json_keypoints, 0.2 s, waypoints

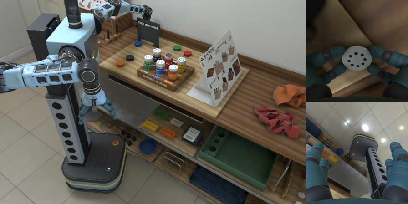R 241 -420 254, 0 0 -100, -95 -31 0, 112, tips 19 -66 131, 19 66 131, -19 66 131, -19 -66 131. L 319 716 7, 0 0 -100, -34 94 0, 35, tips 19 26 110, 19 -26 110, -19 -26 111, -19 26 110. Base. Camera 508 -1095 966, -5 74 -67, 100 9 2
{"right": {"points": [241.4, -419.9, 373.7, 304.0, -399.2, 253.8, 178.9, -440.4, 253.6], "thumb": [18.6, -65.9, 131.1], "index": [18.6, 65.9, 131.1], "middle": [-18.6, 65.8, 131.2], "ring": [-18.6, -65.8, 131.2]}, "left": {"points": [319.3, 715.7, 126.9, 309.6, 742.0, 7.1, 328.6, 690.2, 6.8], "thumb": [18.6, 25.7, 110.4], "index": [18.6, -25.6, 110.0], "middle": [-18.6, -26.2, 110.6], "ring": [-18.6, 25.8, 110.2]}, "base": [0.0, 0.0, 0.000]}

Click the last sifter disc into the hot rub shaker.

{"right": {"points": [241.6, -419.8, 373.7, 304.1, -399.0, 253.8, 179.1, -440.3, 253.7], "thumb": [18.6, -65.8, 131.2], "index": [18.6, 65.7, 131.2], "middle": [-18.6, 65.7, 131.2], "ring": [-18.6, -65.7, 131.2]}, "left": {"points": [318.8, 715.7, 126.9, 310.4, 738.1, 7.0, 326.6, 694.0, 6.8], "thumb": [18.6, 21.3, 108.4], "index": [18.6, -19.2, 107.5], "middle": [-18.6, -18.7, 107.6], "ring": [-18.6, 19.3, 107.7]}, "base": [0.0, 0.1, 0.000]}
